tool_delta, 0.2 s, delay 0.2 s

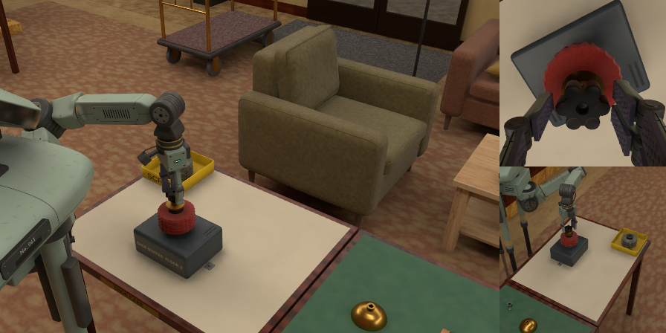R -194 838 1144, 0 100 0, -47 0 88, 57. Base. Camera 1047, 0 55 83, 100 -1 0

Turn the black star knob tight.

R500500498500500399500 B500500500
